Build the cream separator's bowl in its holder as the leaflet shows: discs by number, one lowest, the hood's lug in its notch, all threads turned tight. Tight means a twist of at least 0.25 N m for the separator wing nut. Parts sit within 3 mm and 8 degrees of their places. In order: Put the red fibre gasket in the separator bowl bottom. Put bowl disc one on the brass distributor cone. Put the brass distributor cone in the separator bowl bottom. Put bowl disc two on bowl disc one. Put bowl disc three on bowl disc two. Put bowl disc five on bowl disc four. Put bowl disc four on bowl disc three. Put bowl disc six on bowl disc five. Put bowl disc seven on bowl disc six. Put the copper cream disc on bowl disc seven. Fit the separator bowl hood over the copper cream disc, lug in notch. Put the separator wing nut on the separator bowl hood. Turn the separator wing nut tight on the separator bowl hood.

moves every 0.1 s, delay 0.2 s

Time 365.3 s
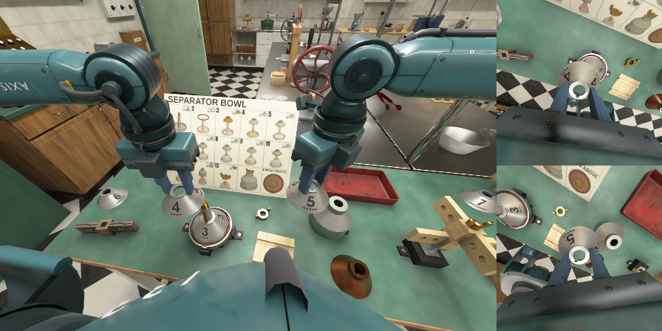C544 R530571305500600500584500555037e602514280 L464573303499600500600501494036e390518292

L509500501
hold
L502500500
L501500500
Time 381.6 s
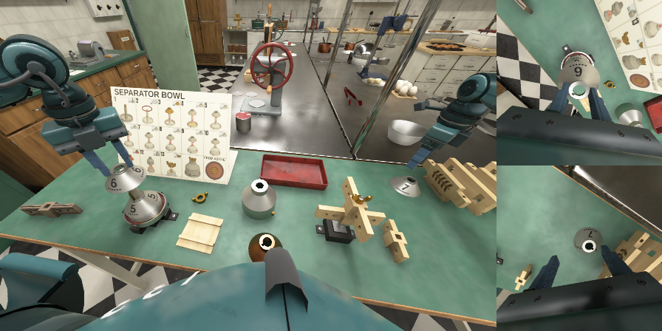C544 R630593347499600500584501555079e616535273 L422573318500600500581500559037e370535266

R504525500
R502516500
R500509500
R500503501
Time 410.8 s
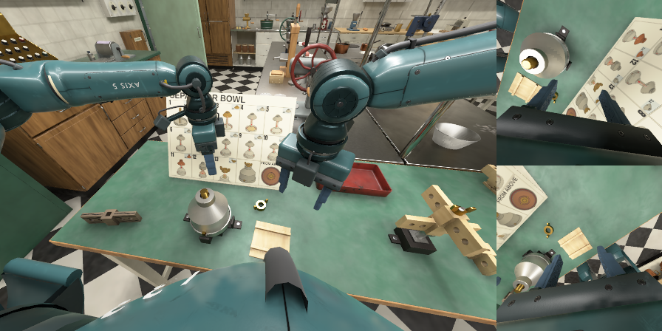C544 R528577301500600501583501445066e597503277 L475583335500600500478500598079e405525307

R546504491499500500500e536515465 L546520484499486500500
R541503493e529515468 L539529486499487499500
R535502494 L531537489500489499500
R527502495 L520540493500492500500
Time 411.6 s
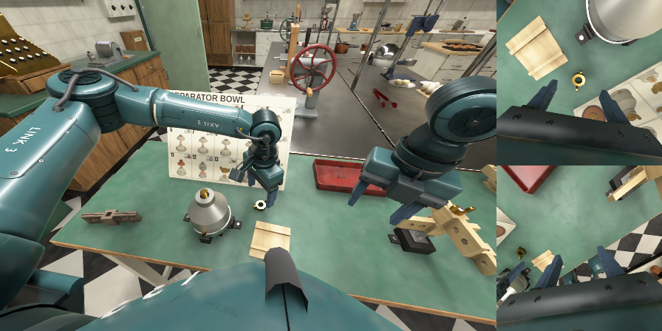C544 R562579295500600500583500445066e623515252 L507606324499600500446500584079e434533317

L500508500
L500504500
hold
hold
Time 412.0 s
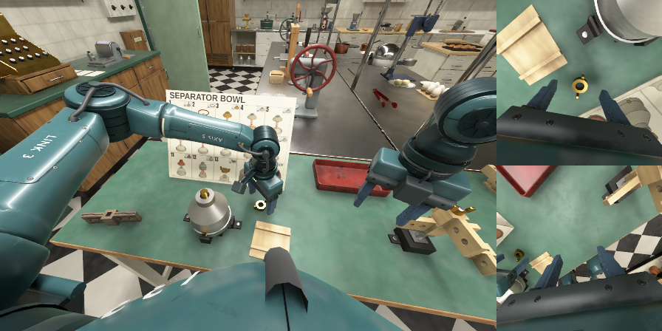C544 R564579295500600500583500445066e625516250 L507613324500600500445500583079e435537318

hold
L500510501500500500460
L500519502500500500460
L500516501500500500460
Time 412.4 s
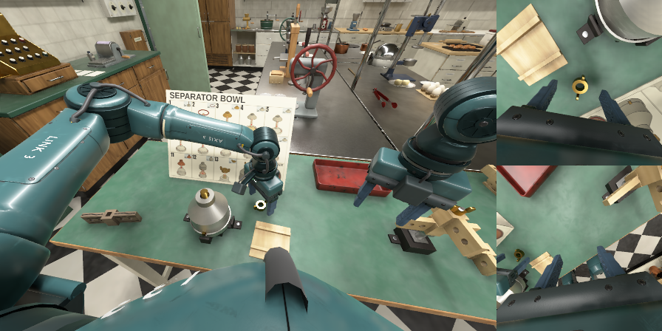C544 R564579295500600500583500445066e625516251 L507614324500600500445500583079e435538318

L499508500500500500460
L500503500501500500460
L500501500501500500460
L500500500500500500460
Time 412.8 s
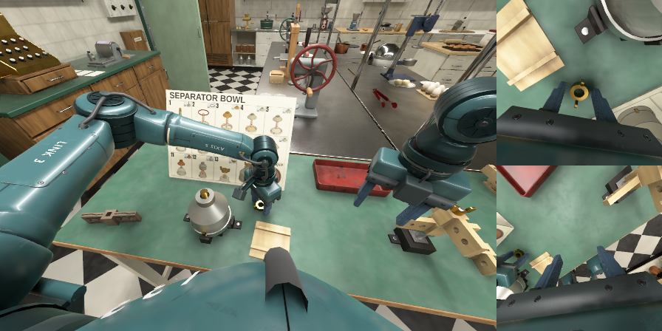C544 R564579295500600500583500445066e625516251 L507620324500600500445500583040e436541318

hold
hold
L500499500
L500493500500498500500
L500485500500494500500
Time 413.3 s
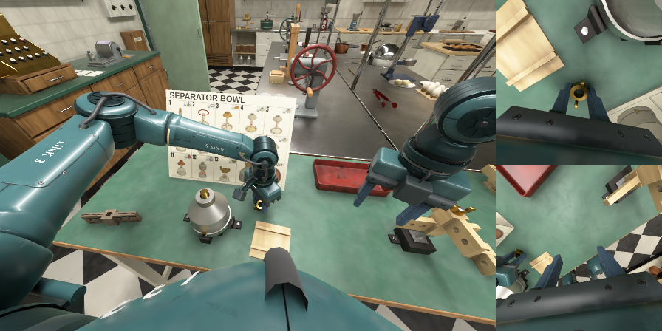C544 R564579295500600500583500445066e625515251 L507620324500600500445500583031e436541318

L500475500500483500500
L500467500499472501500
L500461500499467501500
L499459499500466501500
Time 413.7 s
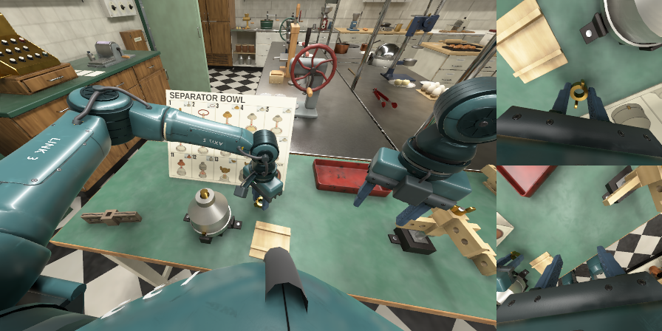C544 R564579295500600500583500445066e625515251 L507614324500600500435500576031e435538318

L495459498500466500500
L491460497499465500500e489474494
L484464495499464501500
L478468492499464501500
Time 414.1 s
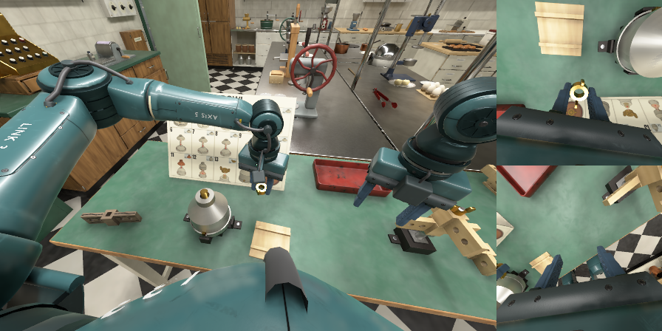C544 R564579295500600500583500445066e625516251 L506594323500600500404500527031e431525316

L470475490499464500500
L465483489500465500500
L462491487499465501500
L461497487499465501500
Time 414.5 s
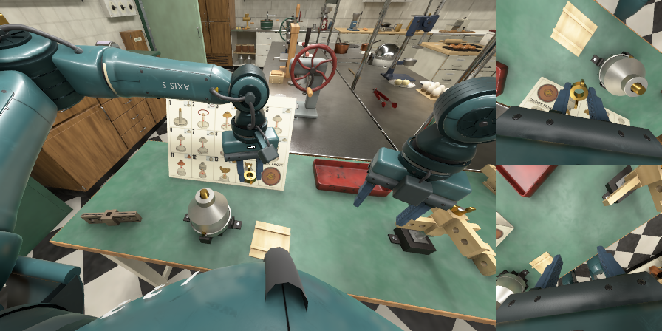C544 R564579295500600500583500445066e624516251 L497582320500600500402500479031e422519312

L464501488499465501500
L468502489499466501500
L474502491499470501500
L481501493500476500500e482498487
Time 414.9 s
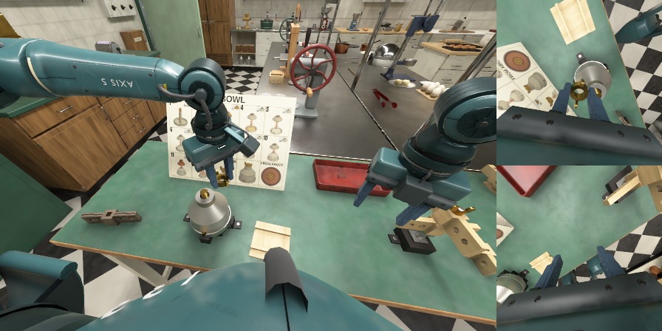C544 R564579295500600500583500445066e625516251 L481580315500600500426500432031e406517305

L487501496500486500500
L493500498
L497500499
hold
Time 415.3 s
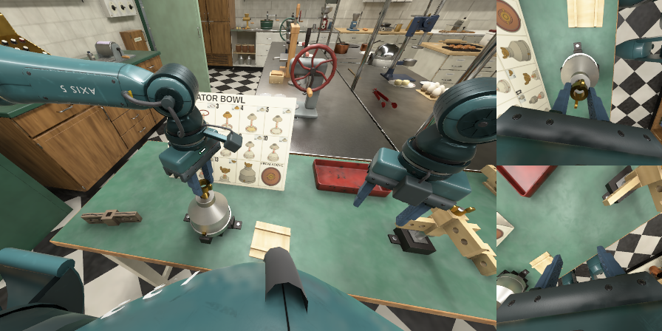C544 R564579295500600500583500445066e625516251 L472580312500600500455500411031e398517299

hold
L501503500
L501505500
L501507500
L500507500
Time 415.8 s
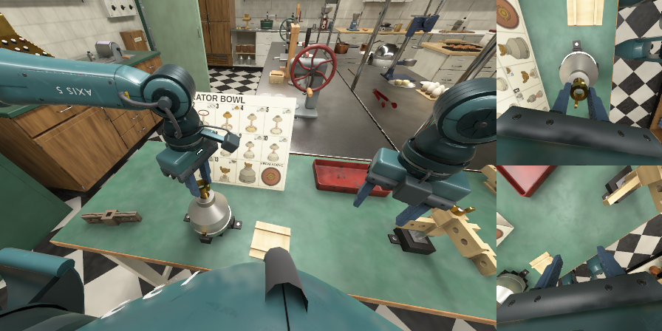C544 R564579295500600500583500445066e625516251 L471581311500600500455500411031e397517299

L500507500
L500506500
L499506500
L499505500500502500500
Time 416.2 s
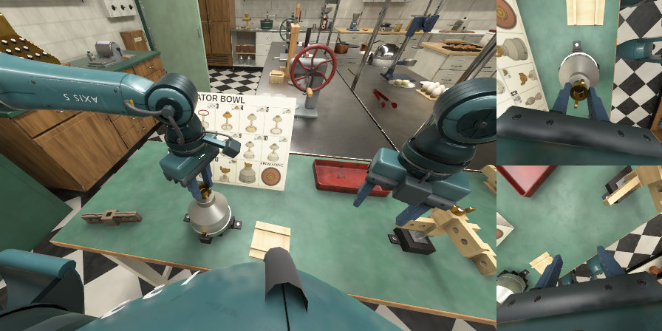C544 R564579295500600500583500445066e625516251 L471584311500600500455500411031e397519299

L499503500500511500500
L499502500500522500500
L499502500500536500500
L499502500500548500500e500504501
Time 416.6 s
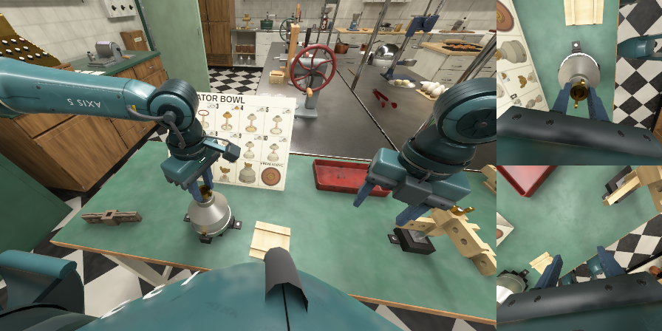C544 R564579295500600500583500445066e624516251 L471585312500600500449501414031e397520300

R500500500 L499502500501553500500
L499502501501554500500
L499501501501554500500e498503500
L499501501501554499500
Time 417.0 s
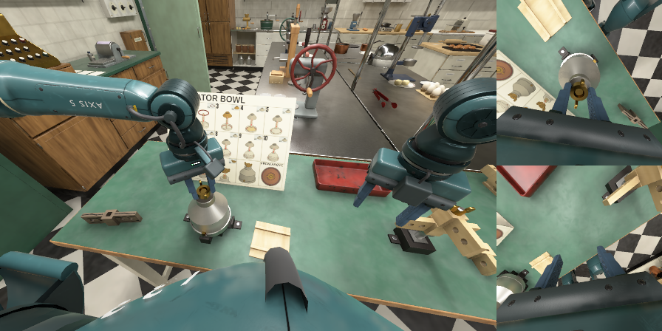C544 R564579295500600500583500445066e625516251 L471585311500600500407500463031e397521300

L499501501501554499500
L500501501501553499500
L500501501501554499500e499504500
L500501501501554499500
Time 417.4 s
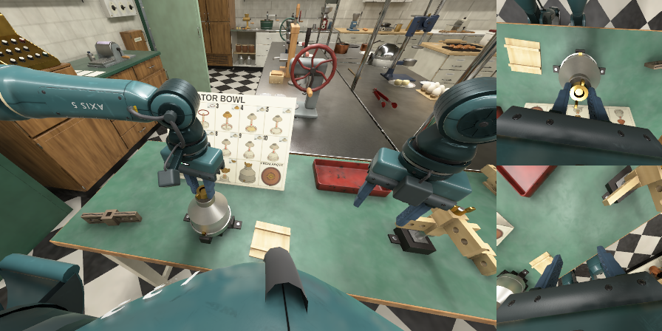C544 R564579295500600500583500445066e625516251 L471585311499600500409500542031e397523301

L500501501500554499500
L500501500500553499500e499504500
L500501500501553499500
L500501500501554499500
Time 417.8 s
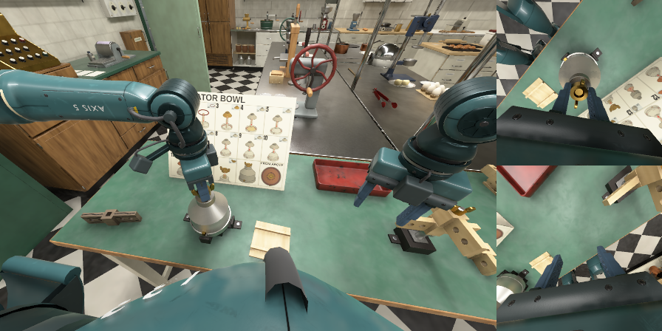C544 R564579295500600500583500445066e625516251 L471585311499600500479500598031e397525301

L500501500501554499500e499504500
L500501500501553500500
L500501500501553500500
L500501500501553499500
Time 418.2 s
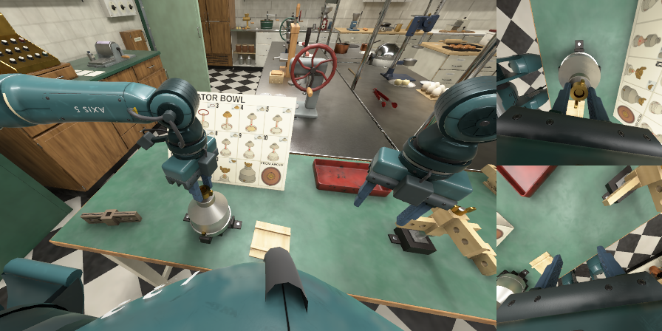C544 R564579295500600500583500445066e625515250 L471585311500600500547500588031e396527301

L500501500501553499500e500503500
L500501500501554499500
L500501500501554499500
L500501499501554499500e498503499
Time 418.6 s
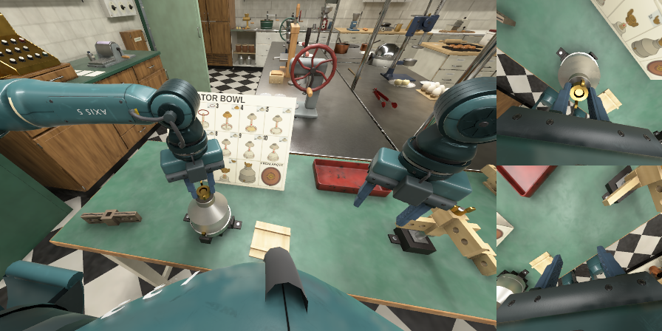C544 R564579295500600500583500445066e625516251 L471586311499600500596501527031e397529302

L500501499501553499500
L499500499500553500500
L499500500500554500500e499502500
L499500500500550500500
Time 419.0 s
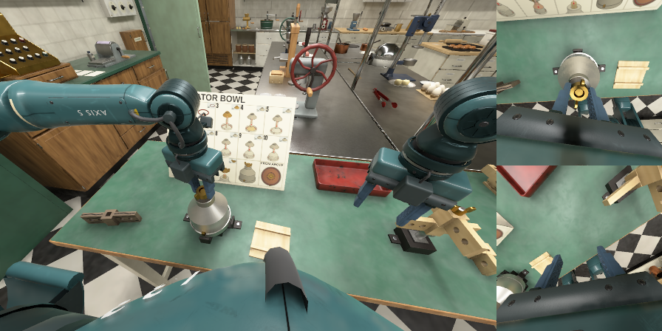C544 R564579295500600500583500445066e625515250 L471585311500600500580500440031e396531302

L499500499501531500500
hold
hold
L500500500500500500500
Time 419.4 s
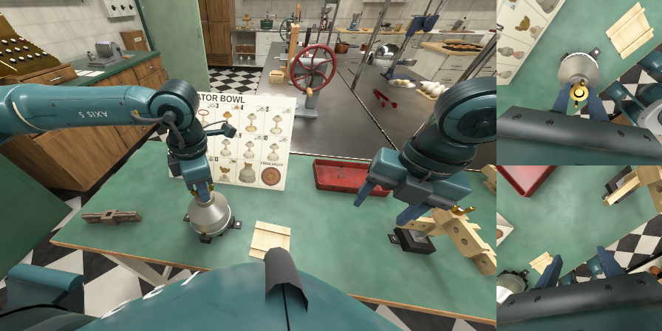C544 R564579295500600500583500445066e625516251 L471586311500600500535500406031e396531302

hold
L499500500500498500530
L499500500500491500500
L500500500500482500500
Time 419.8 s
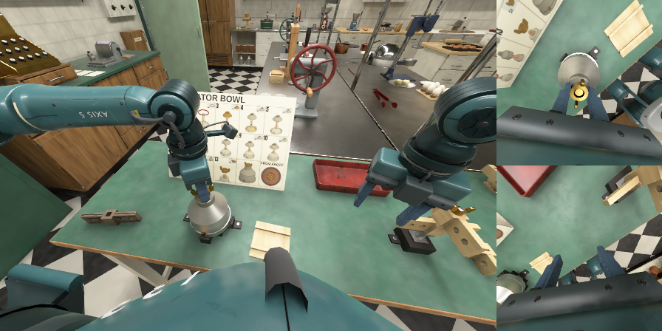C544 R564579295500600500583500445066e625516250 L471586311500600500534500406031e396531302

L501500500500467500500
L500500500499454500500e500495499
L500500500499449500500
L500500500500447500500
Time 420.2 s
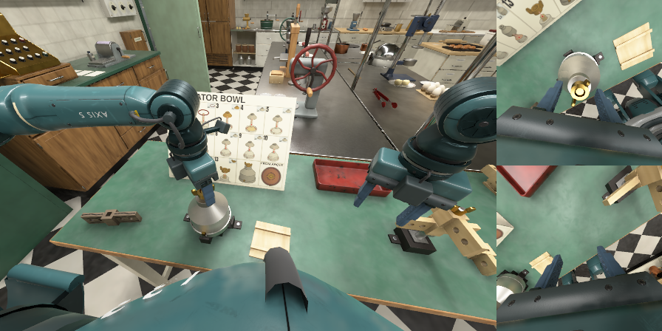C544 R564579295500600500583500445066e625516251 L471586311500600500566500425061e396531302

L500500500499447500500
L500500500499448500500e500495499
L500500500499448500500
L500500500500447500500
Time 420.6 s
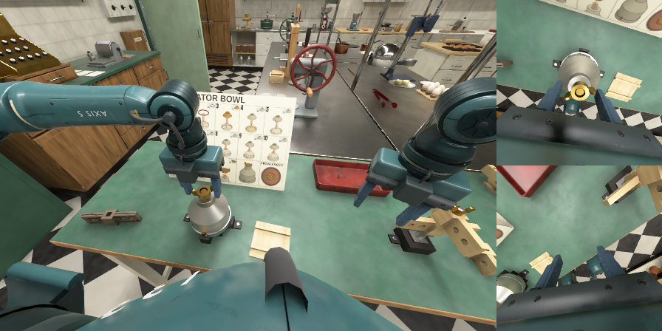C544 R564579295500600500583500445066e625516251 L471586311500600500600500495061e396530302

L500500500499447500500
L500500500499448500500e500495499
L500500500499447500500
L500500500500447501500
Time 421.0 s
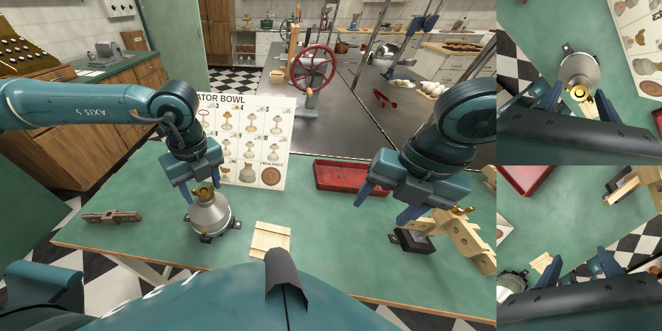C544 R564579295500600500583500445066e625516251 L471586311500600500573500568061e396528301

L500500500499448501500
L500500500499448500500e501494499
L500500500500447500500
L500500500500447500500
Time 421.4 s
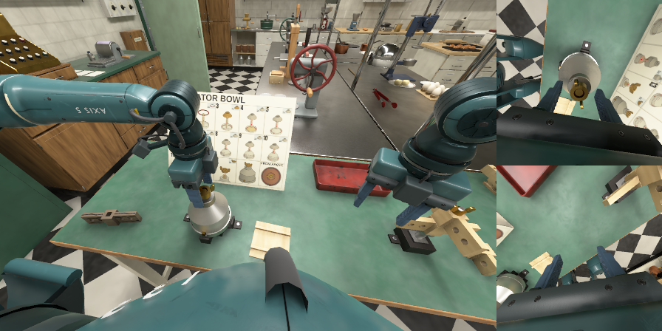C544 R564579295500600500583500445066e625516251 L471586311500600500502500600061e397527301

L500500500499448500500
L500500500499448500500e502495499
L500500500499447501500
L500500500500447501500
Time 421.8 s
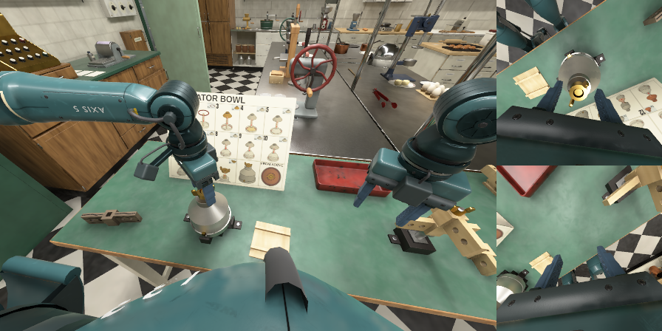C544 R564579295500600500583500445066e625516251 L471586311500600500429500571061e397525301

L500500500500448500500
L500500500500448500500e500492498
L500500500499447500500
L501500500499447500500
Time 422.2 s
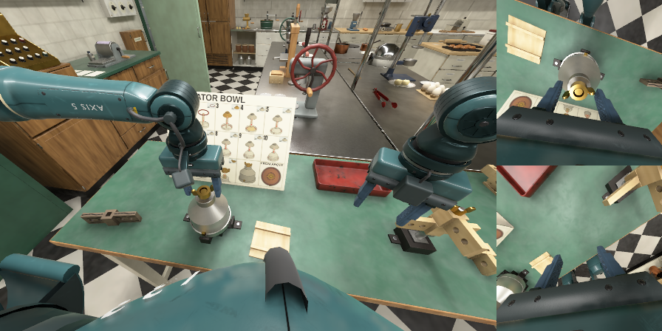C544 R564579295500600500583500445066e625516250 L471586311500600500400500499061e397523300

L500500500499448500500
L500500500499447500500
L500500499499447501500e502492499
L500500499499451501500
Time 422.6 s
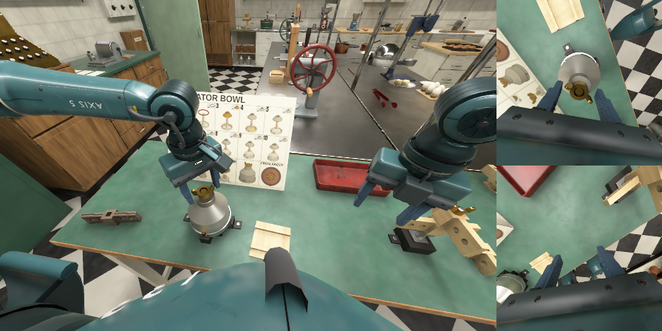C544 R564579295500600500583500445066e625516250 L471586311500600500431500427061e397521300

L500500500500470500500
L500500501500489500500
hold
hold
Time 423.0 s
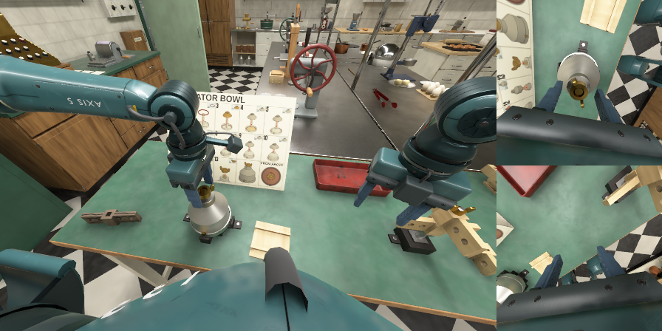C544 R564579295500600500583500445066e625516251 L471586311500600500482500402061e398518299

L501500500500501500460
L501499500500501500460
L500499500500502500460
L500500500500504500460
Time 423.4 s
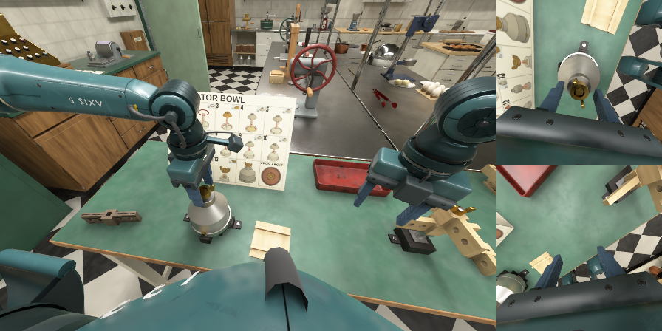C544 R564579295500600500583500445066e625516251 L471586311500600500482500402051e398518300

L500501500500512500462
L500500500500523500500
L500500500501536500500
L500500500501547499500e499503500
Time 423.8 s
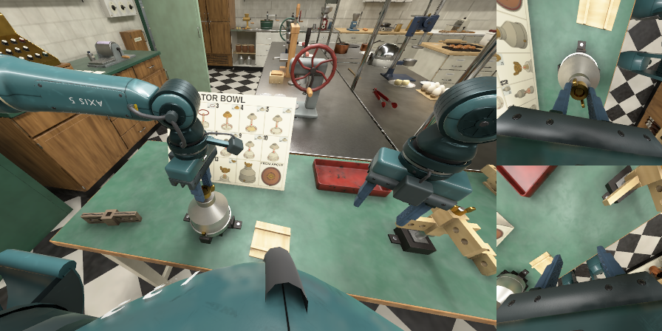C544 R564579295500600500583500445066e625516251 L471585311500600500469500405030e398519300

L500500500501552499500
L500500500501552499500
L500500500501552499500
L500500500501552499500e499504500
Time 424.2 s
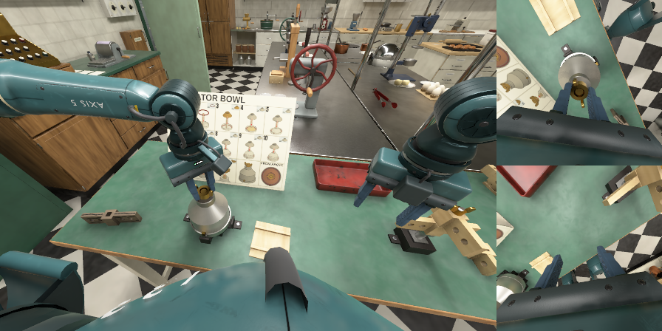C544 R564579295500600500583500445066e625516251 L471586311499600500414499448030e398520300

L500500500501552499500
L500500500500553499500
L500500500500552499500e499504500
L500500500500552499500
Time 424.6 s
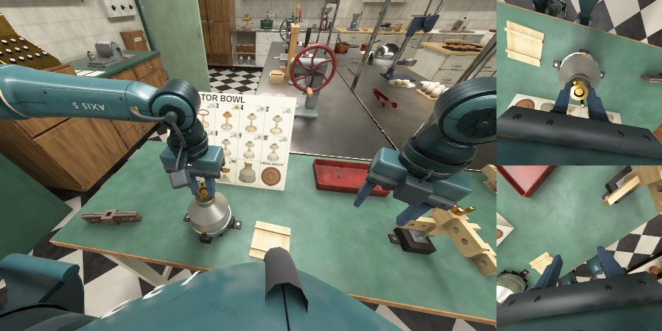C544 R564579295500600500583500445066e625516251 L471586311499600500403499525030e397523301

L500500500500552499500
L500500500500552499500e498504500
L500500500501553499500
L500500500501552500500
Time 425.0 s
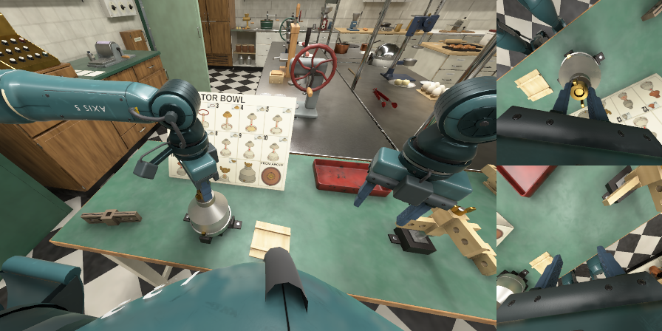C544 R564579295500600500583500445066e625516250 L471586311500600500449500586030e397525301

L500500500501552500500e501503501
L500500500501552500500
L500500501501553499500
L500500501501553499500e500504500
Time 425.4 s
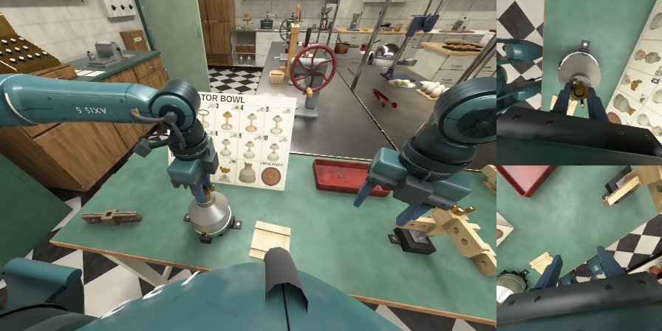C544 R564579295500600500583500445066e625516250 L471586311500600500526500597030e397527301

L500500500501552499500
L500500500501552500500
L500500500501553499500e501502500
L500500500501553499500
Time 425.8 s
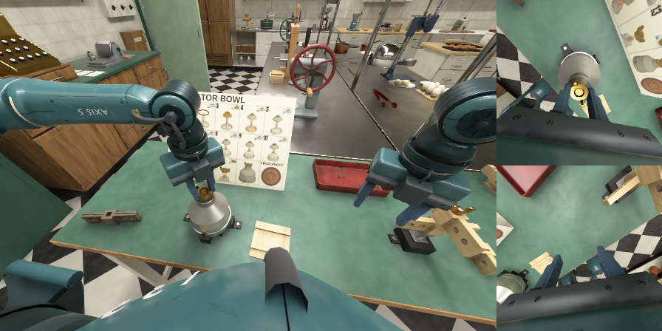C544 R564579295500600500583500445066e625516251 L471586311499600500592501540030e397529302

L500500500501552499500
L500500500500552500500e501503501
L500500500500552500500
L500500500500552499500
